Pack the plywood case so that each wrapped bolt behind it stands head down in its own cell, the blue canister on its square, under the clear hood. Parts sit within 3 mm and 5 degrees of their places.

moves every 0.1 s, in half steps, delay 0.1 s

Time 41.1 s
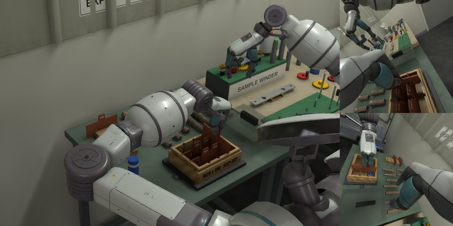C533 R572717655500600500401500485034t522521653i522595655m508555593e683714614 L551744604503599516440514421000t522453653i526435655m509444578e454704493

L494512509491500494500
L494518509490500492500
L493522507494500494500
L497528502498500497500e501510502
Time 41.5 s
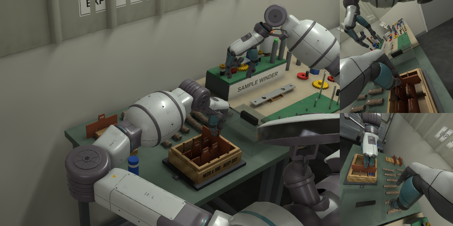C533 R572717655500600500401500485034t522521653i522595655m508555593e683714614 L550747605507599510440512421000t522453653i526435655m509444578e454707494

L498532501
L500532500
L500534500
L500526500
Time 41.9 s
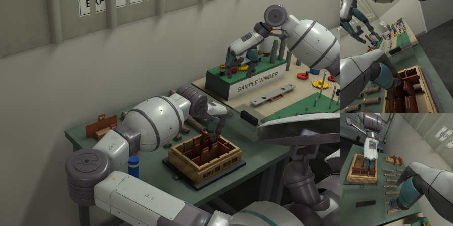C533 R572716655500600500401500485034t522521653i522595655m508555593e683714614 L550754606508599510440513421000t522453653i526435655m509444578e454710494

L500518500
hold
hold
hold
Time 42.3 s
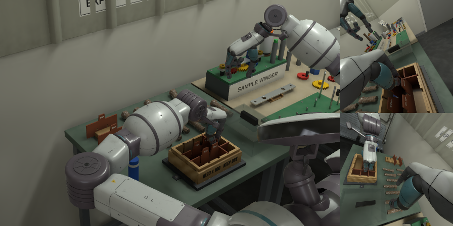C533 R572716655500600500401500485034t522521653i522595655m508555593e683714614 L550756605508599510440513421000t522453653i526435655m509444578e454711494

hold
Lt502493498i500507498
Lt500499500i500499500
Lt500501500
L500496500
L500466500t501501500i500500501
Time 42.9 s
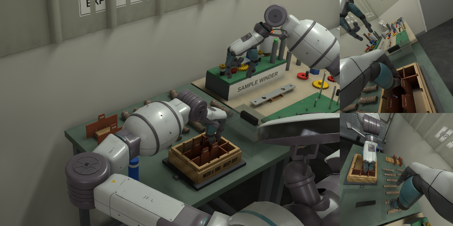C533 R572717655500600500401500485034t522521653i522595655m508555593e683714614 L550757605508599510440513421000t522455653i526433656m509444578e454711494

L497436502500498500500t501501500i500499500e503462501
L474428505498488501500t500505500i499495500m500500501e497452488
L449440510498476501500t500508500i498485501m500501506e493456478
L427466513500466500500t499509500i498489499m500501507e486472468
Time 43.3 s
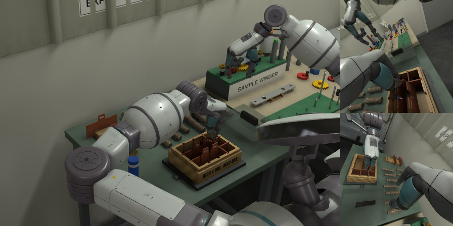C533 R572716655500600500401500485034t522521653i522595655m508555593e683714614 L546745606507599510445512417000t522458653i526434656m509444579e453703492

L416492515499462498500t499505500i498492498m500500507e486482468
L415506516499462498500t500501500m500500507e487488470
L414504519500460500500t500498500m500501506e490482471
L416504515499460503500m500501505e492488477
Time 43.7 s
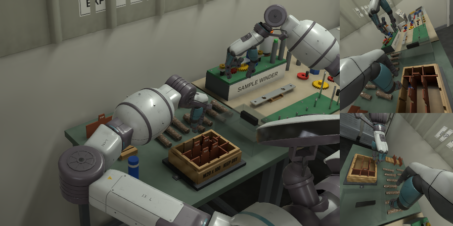C533 R572717655500600500401500485034t522521653i522595655m508555593e683714614 L529743610505599511469512406010t522464653i523422655m509445589e450700485

L416504515499460503500e493492483
L415510516498460501500e493494483
L414506519498460501500
L415502516498460501500
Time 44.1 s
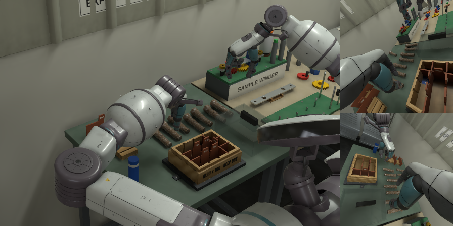C533 R572716655500600500401500485034t522521653i522595655m508555593e683713614 L511744613502599510498511401008t522463653i523422655m509446593e449698482

L416508515498460501500
L415506516499460503500e501496502
L413508517499460503500e502492503
L414506519499460503500e504490507
